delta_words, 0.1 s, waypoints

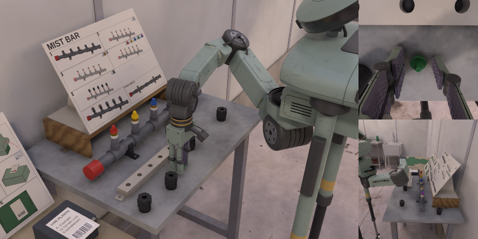R 7 779 1002, 0 100 0, 55 0 84, 38. Base. Camera 798, 0 53 85, 100 0 0

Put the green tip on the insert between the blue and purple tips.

R right 0 tipleft 1 close 25 B500499500
